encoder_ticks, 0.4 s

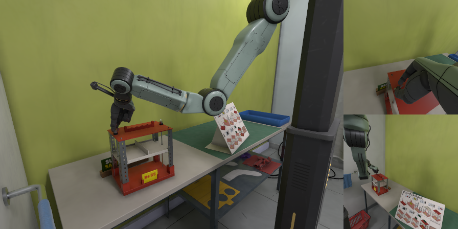R joints -61 28 84 -45 -104 105, 512 450 298, 30 22 -93, 62 -78 2, 4, tips 19 40 148, 21 74 150, 8 53 80, -14 50 71. Torso joints 830. Base. Camera -204 792 528, 70 -67 -24, -70 -72 -2
1357,2371,3005,1540,866,3239,4,19,40,148,21,74,150,8,53,80,-14,50,71,830,0,0,2048

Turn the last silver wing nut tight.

1360,2366,3039,1542,864,3201,10,19,36,149,21,77,150,7,55,85,-14,49,77,830,0,0,2048
